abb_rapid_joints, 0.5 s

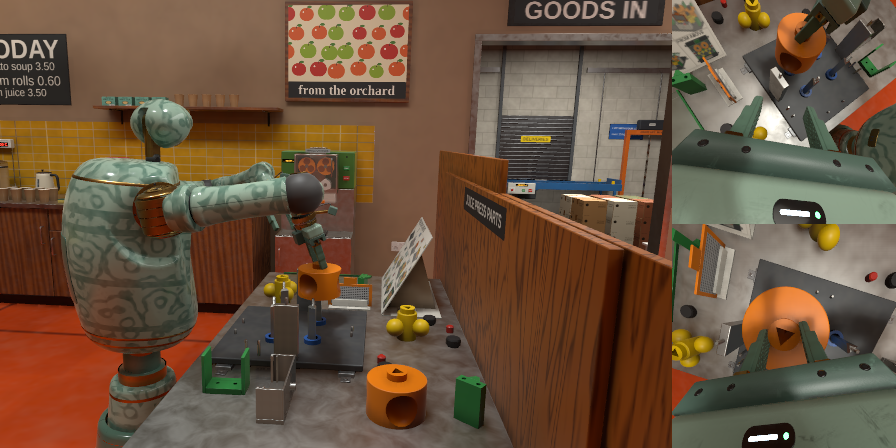R joints 107 34 -101 114 -132 95 53, 480 -123 1072, 34 -1 -94, 0 -100 1, 41. L joints 83 50 -66 118 -106 77 -30, 446 91 1147, 17 -64 -75, -96 -27 0, 58. Torso joints 376. Base. Camera -40 -1369 1418, 41 90 -17, 91 -41 2
T_ROB_R: MoveAbsJ [106.8,34.4,-101.2,114.1,-131.5,94.5,52.8], vmax, fine, tool0;
T_ROB_R: g_MoveTo 41.5;
T_ROB_L: MoveAbsJ [83.4,50.1,-66.2,118.0,-105.6,77.4,-30.5], vmax, fine, tool0;
T_ROB_L: g_MoveTo 57.5;
Set_torso [375.6];
Set_base [0.0,0.0,0.0];

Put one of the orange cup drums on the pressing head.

T_ROB_R: MoveAbsJ [103.0,34.2,-102.8,114.2,-135.1,92.1,55.4], vmax, fine, tool0;
T_ROB_R: g_MoveTo 31.2;
Set_base [0.0,0.1,0.0];
